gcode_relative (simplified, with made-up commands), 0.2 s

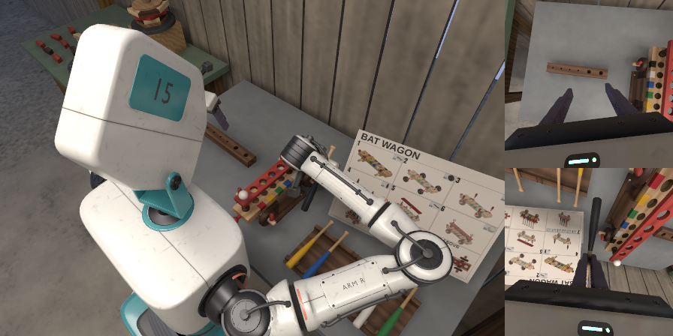R 494 -67 249, 58 12 -81, -13 99 5, 9. L 424 333 241, 33 8 -94, 25 -97 0, 80. Base. Camera -34 -402 987, 41 50 -76, 71 -70 -9

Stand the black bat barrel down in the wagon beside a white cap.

T1 G91 G1 X11.4 Y28.0 Z28.7 A0.7 B-7.9 C1.3 S0.0
